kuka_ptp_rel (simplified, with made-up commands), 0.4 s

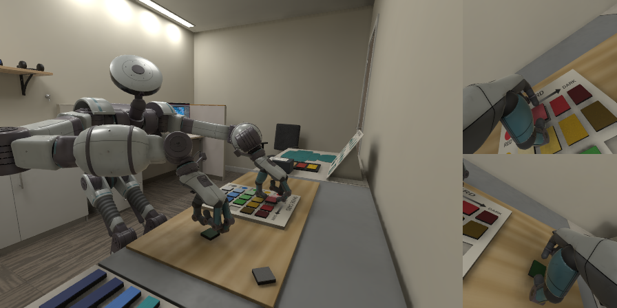R joints 118 52 -83 100 -126 70 -122, 860 -256 30, 0 0 -100, 100 -10 0, 26, tips 24 26 133, 25 90 135, 9 54 93. L joints 117 27 -80 86 47 -79 67, 919 40 35, 0 0 -100, -99 -13 0, 19, tips 24 -31 133, 25 -85 135, 9 -55 79. Torso joints 283. Base. Camera 1230 -721 368, -54 82 -19, 83 55 3

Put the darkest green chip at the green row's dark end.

R: PTP_REL {A1 -0.88, A2 -0.07, A3 -0.24, A4 -0.23, A5 -0.82, A6 -0.79, A7 0.33}
R: GRIP(26.3)
L: PTP_REL {A1 -0.71, A2 -0.03, A3 -0.10, A4 -0.15, A5 -0.72, A6 0.39, A7 0.47}
L: GRIP(3.5)
